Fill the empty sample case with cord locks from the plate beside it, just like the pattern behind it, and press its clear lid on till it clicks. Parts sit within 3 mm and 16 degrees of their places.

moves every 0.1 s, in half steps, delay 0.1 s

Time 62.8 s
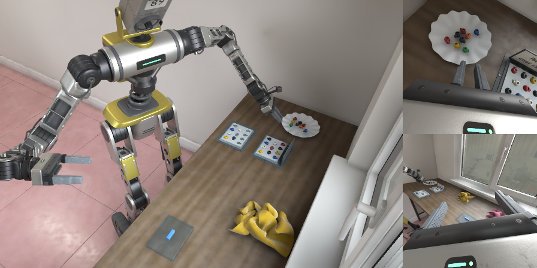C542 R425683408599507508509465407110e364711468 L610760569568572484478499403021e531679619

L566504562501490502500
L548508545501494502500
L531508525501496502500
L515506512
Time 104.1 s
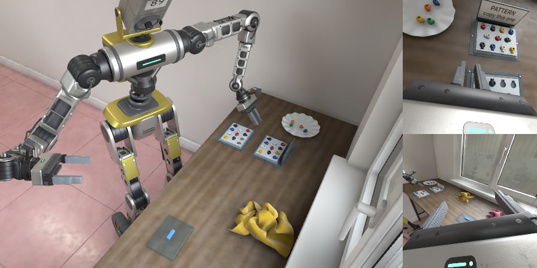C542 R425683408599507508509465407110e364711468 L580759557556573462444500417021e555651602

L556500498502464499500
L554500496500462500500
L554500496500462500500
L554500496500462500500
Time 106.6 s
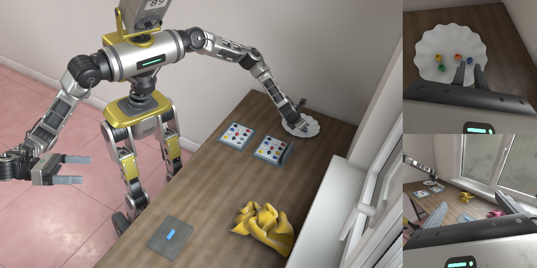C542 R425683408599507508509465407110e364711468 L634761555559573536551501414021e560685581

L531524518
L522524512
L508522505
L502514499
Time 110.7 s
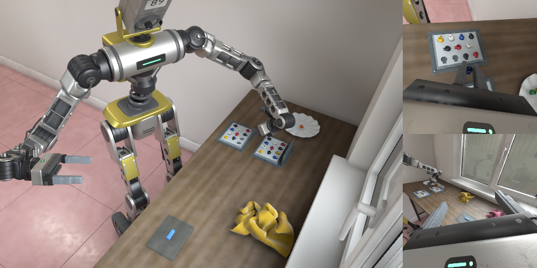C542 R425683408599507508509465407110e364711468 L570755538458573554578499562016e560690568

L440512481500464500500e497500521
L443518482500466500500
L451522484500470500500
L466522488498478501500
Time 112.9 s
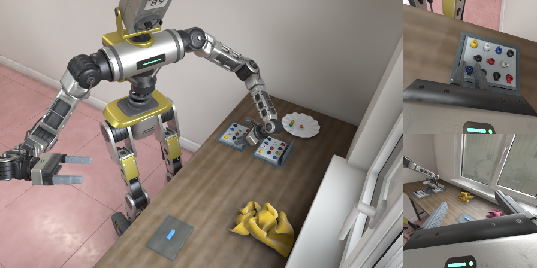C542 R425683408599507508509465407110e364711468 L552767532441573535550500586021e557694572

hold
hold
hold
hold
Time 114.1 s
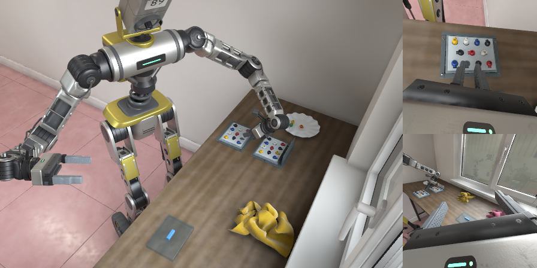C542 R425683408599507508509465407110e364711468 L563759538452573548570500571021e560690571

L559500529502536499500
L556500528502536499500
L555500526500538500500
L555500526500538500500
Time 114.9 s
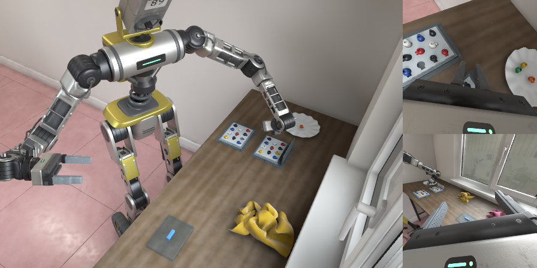C542 R425683408599507508509465407110e364711468 L588759551485573567597500523021e562686568

L555500526500538500500
L555500526500536500500
L557500525500536500500
L559500526500536500500
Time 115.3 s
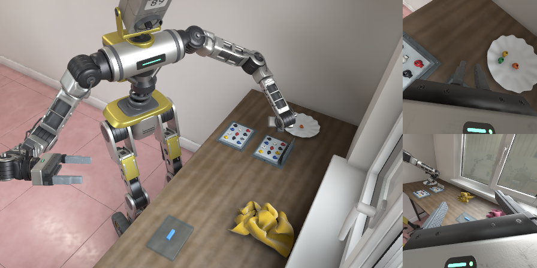C542 R425683408599507508509465407110e364711468 L600759556504573568600500494021e563684571

L561500528499536498500
L562502529499536498500
L559504529500534500500
L553506527500530500500e503486512
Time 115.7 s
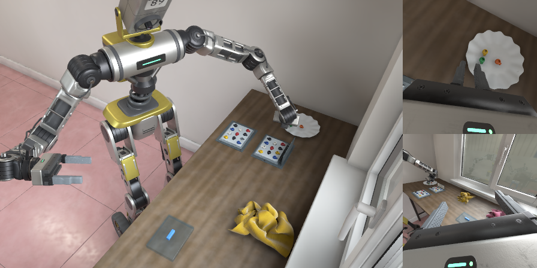C542 R425683408599507508509465407110e364711468 L613760563522573564595500467021e563681575

L541506523500522500500
L529506515500514500500
L514506507
hold
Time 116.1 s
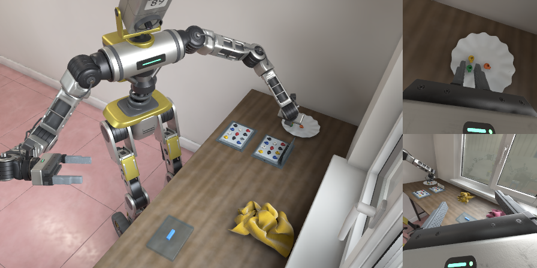C542 R425683408599507508509465407110e364711468 L622761568533573560587500452021e563679577

L500502500
hold
L500500500
hold
L501500502
L506502513
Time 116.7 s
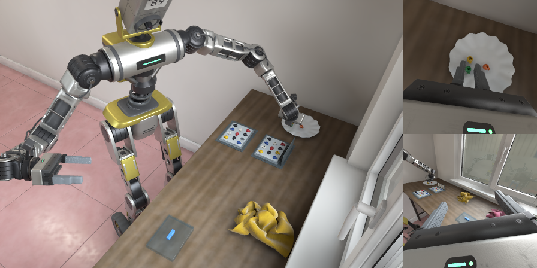C542 R425683408599507508509465407110e364711468 L623761568533573560587500451021e563680577

L513506525
L518514531
L518522531
L513524520
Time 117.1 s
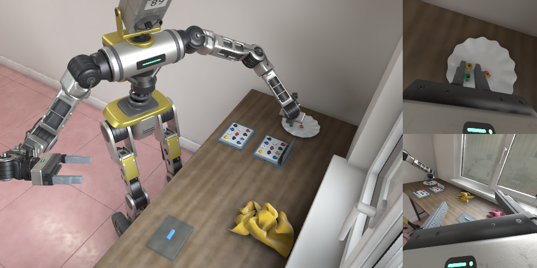C542 R425683408599507508509465407110e364711468 L626764573533573560587500451021e563680577

L505522508
L500514500
hold
L500500500
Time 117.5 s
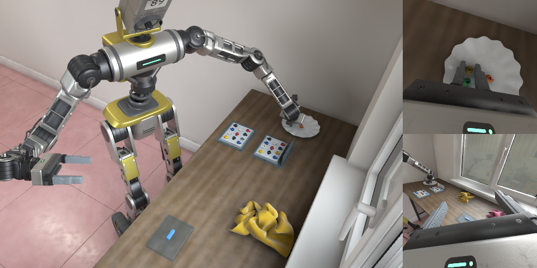C542 R425683408599507508509465407110e364711468 L627768575533573560587500451021e562683575

L500500500500500500491
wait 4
L500500500500500500494
hold
hold
L500484500
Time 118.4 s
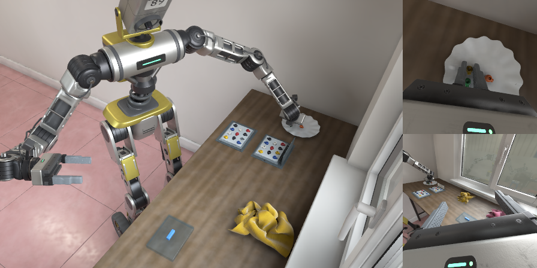C542 R425683408599507508509465407110e364711468 L627768575533573560587500451016e562683575

L497466499500498500500
L484448494499486498500
L466442484500472500500
L447456477500466500500
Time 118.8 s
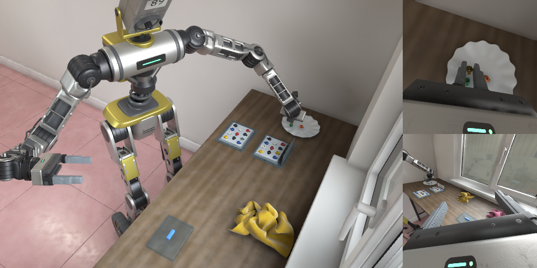C542 R425683408599507508509465407110e364711468 L626761575531573561589499455016e563679579

L436478470500464500500
L430492469501462502500
L432496468501462502500
L433498467500464500500
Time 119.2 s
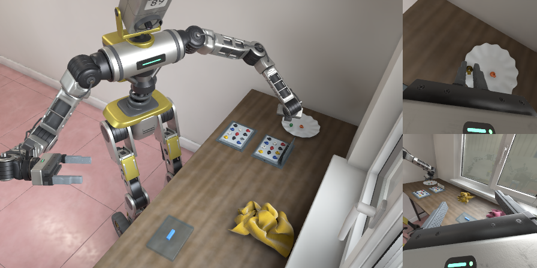C542 R425683408599507508509465407110e364711468 L613754568514573567598499480016e563678578

L436500470500464500500
L436500470501464502500
L437500469501464502500
L438500471500464500500e501504490
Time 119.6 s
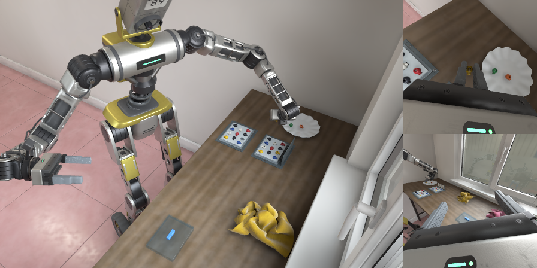C542 R425683408599507508509465407110e364711468 L598754561495573568600499508016e563680576

L438502471500462500500
L438500471498462501500
L437500469498464501500
L436500467500464500500
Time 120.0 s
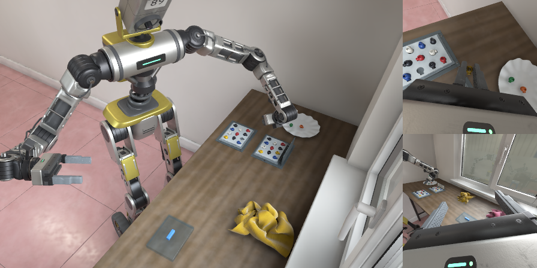C542 R425683408599507508509465407110e364711468 L584754555476573564594500535016e563682574

L433504467500464500500
L432506468500464500500
L431510466500464500500
L435518466500466500500
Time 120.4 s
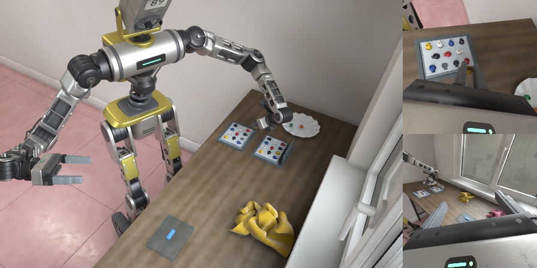C542 R425683408599507508509465407110e364711468 L570755548460573555581499559016e562684575

L443526470500470500500
L461526480498478501500
L476524489498488501500
L490516495500494500500
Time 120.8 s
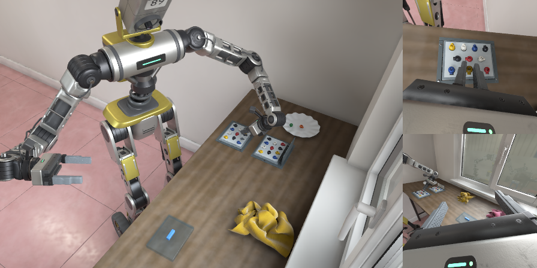C542 R425683408599507508509465407110e364711468 L558759541449573545566499575016e560688576

L497508499
hold
hold
hold
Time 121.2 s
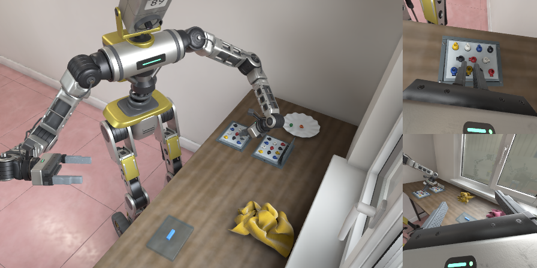C542 R425683408599507508509465407110e364711468 L556762541448573544564500577016e559689575

L502510499
L501522497500502500500
L499524498
L500520500
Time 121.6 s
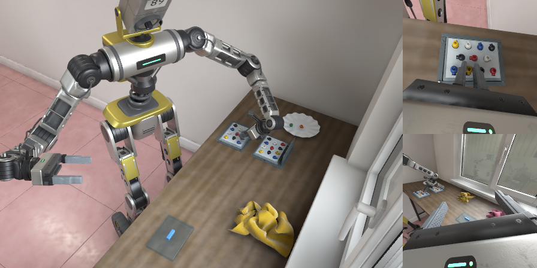C542 R425683408599507508509465407110e364711468 L557765540448573544565500576016e559690574

L501512502
L500506500500500500510
L499502498500500500505
hold
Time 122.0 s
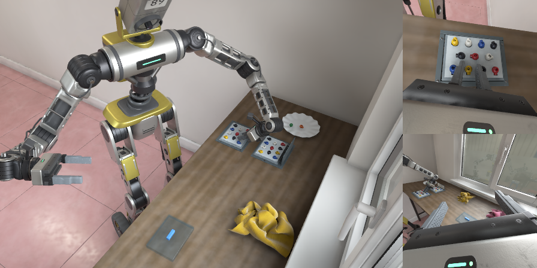C542 R425683408599507508509465407110e364711468 L557767540448573545565499576026e558691573

L500500500
hold
hold
L500484500
L497468495500496500500
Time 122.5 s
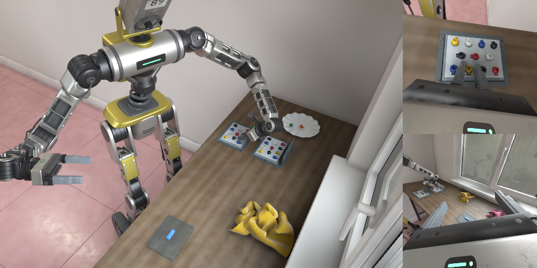C542 R425683408599507508509465407110e364711468 L557767540448573545565499576021e558692573

L483456470500486500500
L469456444501476502505e507490493
L454470420501470502500
L445488407501466502500
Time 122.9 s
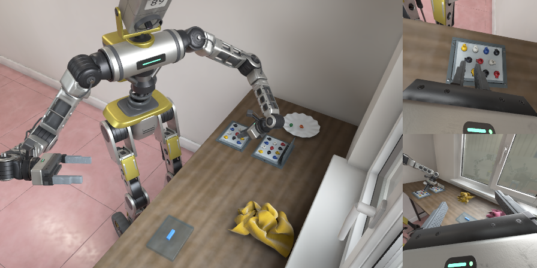C542 R425683408599507508509465407110e364711468 L553759534444573539557499582025e560689574

L444496405499464503500
L445498407499462503500
L446498409501462502500
L448500412501462502500
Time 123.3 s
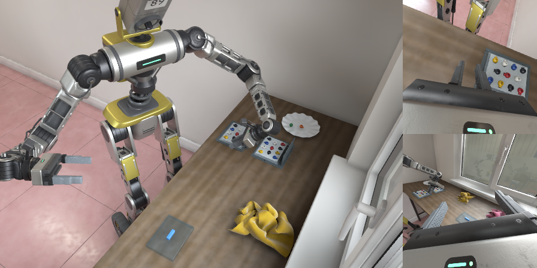C542 R425683408599507508509465407110e364711468 L541757514435572523533500594026e558694566

L451500413499464503500
L450500415499464503500
L450500415498462501500
L453500416498462501500
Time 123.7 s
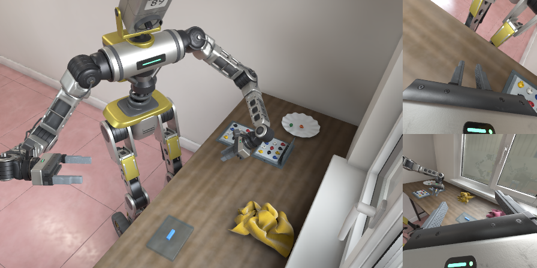C542 R425683408599507508509465407110e364711468 L530757494429571505506499600026e555700560

L454500418498464501500e487516475
L454500418498464501500
L453500416498462501500
L451500417499462503500
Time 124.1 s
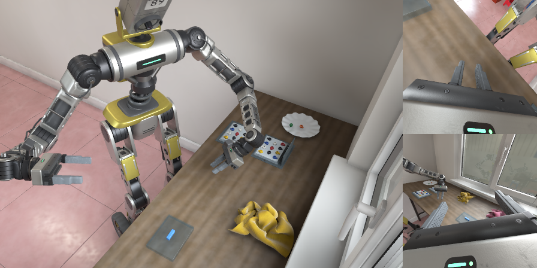C542 R425683408599507508509465407110e364711468 L520757476430570485478500598026e551704555

L453500416499462503500
L453500416498462501500
L452500414498464501500
L451500413498464501500
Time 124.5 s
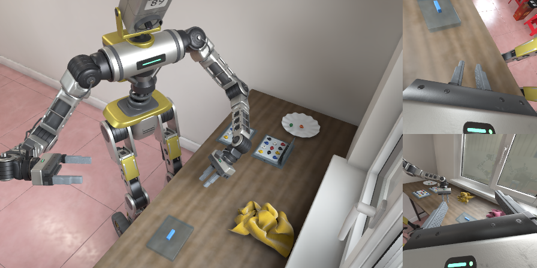C542 R425683408599507508509465407110e364711468 L509757457437569465451500587026e545709548

L450500411500462500500
L449500409498462501500
L449500407498464501500
L449504407498466501500
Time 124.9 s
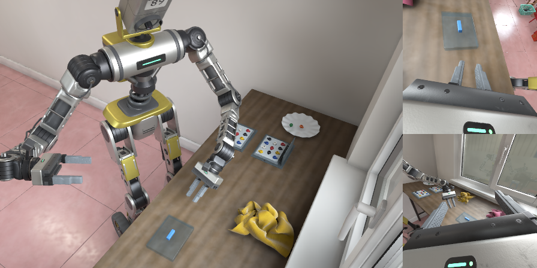C542 R425683408599507508509465407110e364711468 L498757437448568448429500571026e536713537

L452504414499470498500e443502437
L459506424499474498500e447498444
L471506445500482500500e456496457
L481508467500488500500e468496473
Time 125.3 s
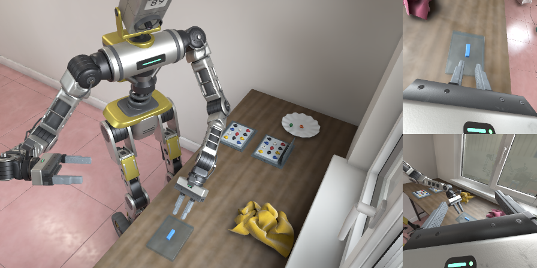C542 R425683408599507508509465407110e364711468 L488757418461567437415500553026e524714523

L492506484e484498486
L497504495
hold
hold
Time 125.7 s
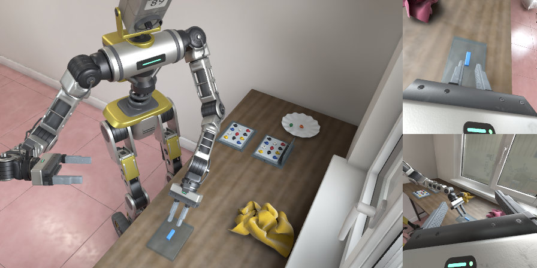C542 R425683408599507508509465407110e364711468 L485759414464567435413500549026e520713519

L500500500
hold
L501502497
L496502486
L490504473
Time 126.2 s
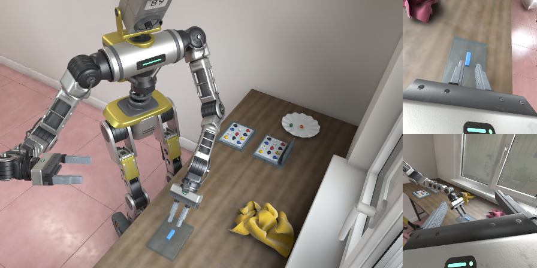C542 R425683408599507508509465407110e364711468 L485759413464567435413500549026e519713519

L486514464
L485524462500498500500
L489524476
L497522492
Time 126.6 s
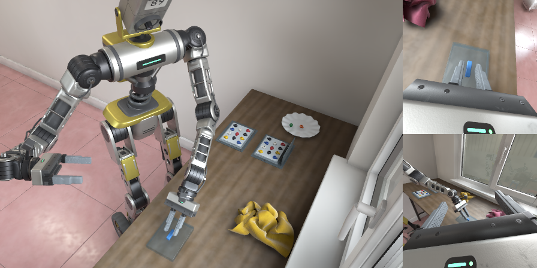C542 R425683407599507508509465407110e364711468 L482762406464567435412500548026e513710512

L502514499
L500506500
hold
hold
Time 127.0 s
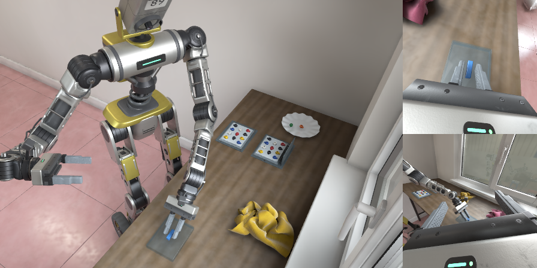C542 R425683408599507508509465407110e364711468 L482765405464567435412500548026e511709510

L500500500500500500474
hold
hold
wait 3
L500484500
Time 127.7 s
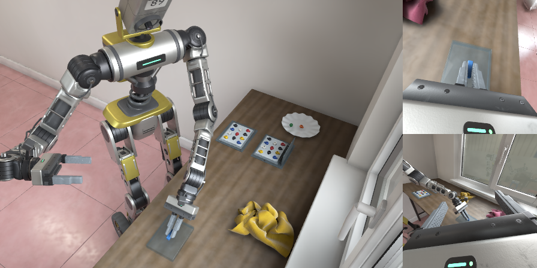C542 R425683408599507508509465407110e364711468 L482765405464567435412500548011e511709510

L503464501
L515436509
L529418519e557500525
L548418531
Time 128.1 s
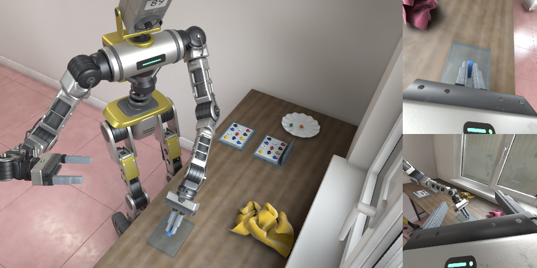C542 R425683407599507508509465407110e364711468 L483757406465567435412500548011e515710512

L561428539
L575448549498502501500
L583466556
L589480557e562496563
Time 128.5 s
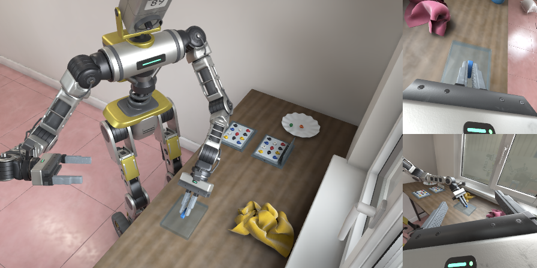C542 R425683408599507508509465407110e364711468 L496742414465567434412501548011e529710521

L591486556497502502500e558492565
L592492558495502503500e551492567
L590496559495500503500e543492570
L588498560493500504500
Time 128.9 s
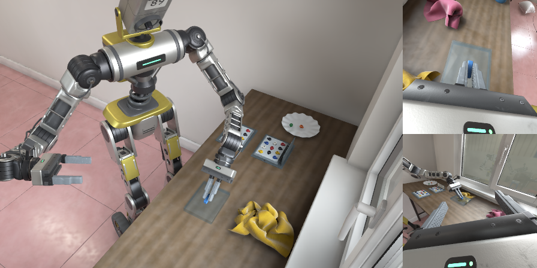C542 R425683408599507508509465407110e364711468 L516738427463565433413501549011e541709536

L588500562492500505500
L584500567492502505500
L577500572490502506500
L570500579490500506500
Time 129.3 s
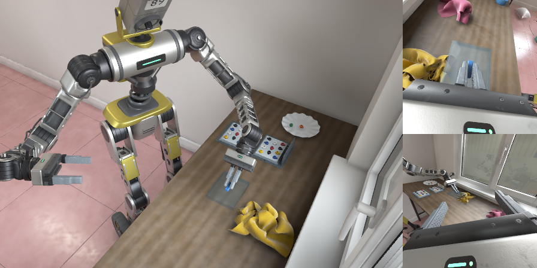C542 R425683408599507508509465407110e364711468 L535738441461559430413500549011e548707552

L561500584490500506500
L551500591488500508500
L545500595488502508500
L536498600489502505500
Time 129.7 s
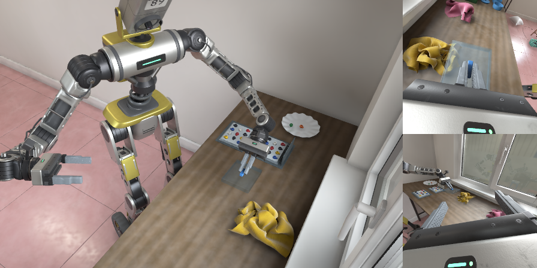C542 R425683408599507508509465407110e364711468 L549738460458551425413500549011e549705569

L526498602491500504500
L516500606495500503500
L509500606498502504500
L503502608501502502500
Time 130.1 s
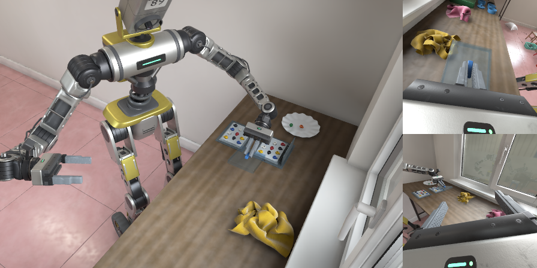C542 R425683408599507508509465407110e364711468 L555737483456545422413501549011e546700589

L498504608503502498500
L494506609508502495500
L491510608513502494500
L491516608516500492500
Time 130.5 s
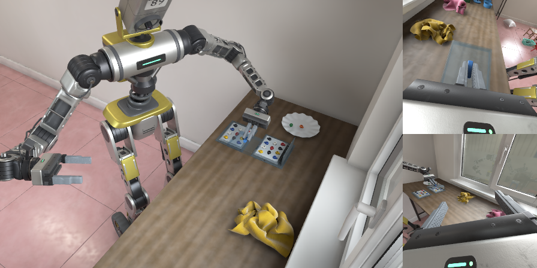C542 R425683408599507508509465407110e364711468 L555738507456548424413501550011e542688606

L492524610518500491500
L493538607520502490500e445484545
L494550601518500491500e433516533
L496562586515500493500e439530520
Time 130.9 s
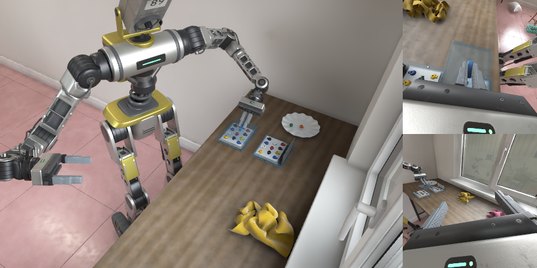C542 R425683408599507508509465407110e364711468 L553743530459560431414500551011e532680618

L496568567511500495500e459528507
L497556540e483518499
L499540520503500498500
L500522507
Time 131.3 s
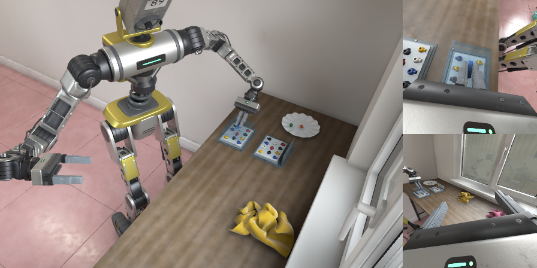C542 R425683408599507508509465407110e364711468 L552755545462566435414500551011e523686620

L499508503
hold
hold
hold
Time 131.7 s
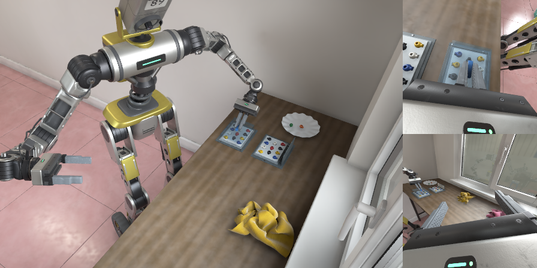C542 R425683408599507508509465407110e364711468 L552758546462567436414500551011e523687620

L500510500
L500520500
L500520500
L500516500
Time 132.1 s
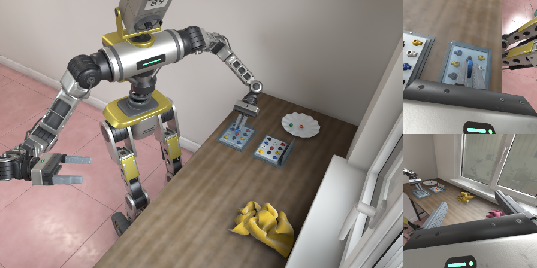C542 R425683408599507508509465407110e364711468 L552761546462567436414500551011e523688619

L500512500
L500510500
L501510502500498500500
L501510502
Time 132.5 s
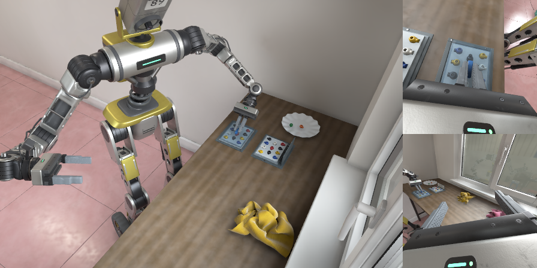C542 R425683408599507508509465407110e364711468 L552764546462567436414500551011e523690618

L501514502
L500518500
L498520501
L499522503
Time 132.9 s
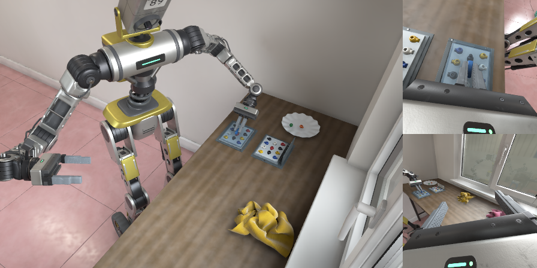C542 R424683408599507508509465407110e364711468 L552764546462566435414500551011e523690617

L501522502
hold
hold
L501516502
L501510502
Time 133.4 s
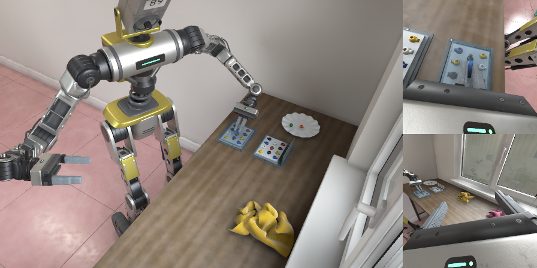C542 R424683408600506508509465407110e364711468 L552764545462566435414500551011e523690617

L501504502
L501498502
L501496502
hold
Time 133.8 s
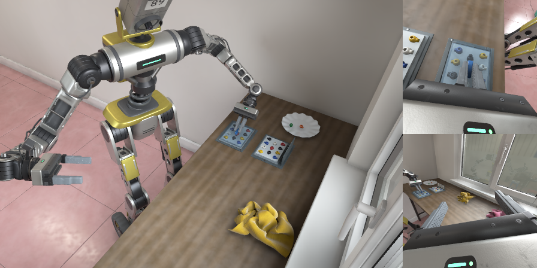C542 R425683408599507508509465407110e364711468 L552764546462566436414500551011e523690618

L501496502
hold
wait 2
L501502502
L501504502502500499515
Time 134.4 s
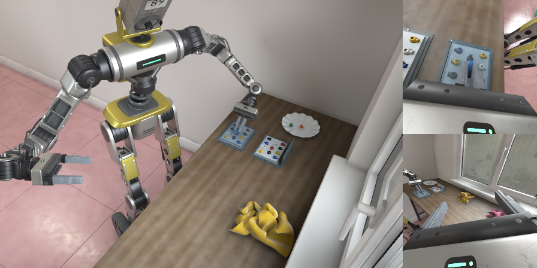C542 R425683408599507508509465407110e364711468 L552763546462567436414500551011e523690618

hold
hold
hold
hold
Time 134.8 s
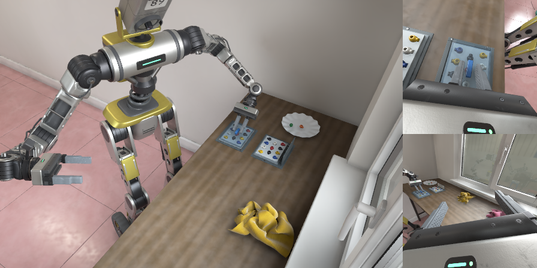C542 R425683408599507508509465407110e364711468 L552764546463567436414500551026e523690618

L499490498
L501478497
L507458496
L515438490
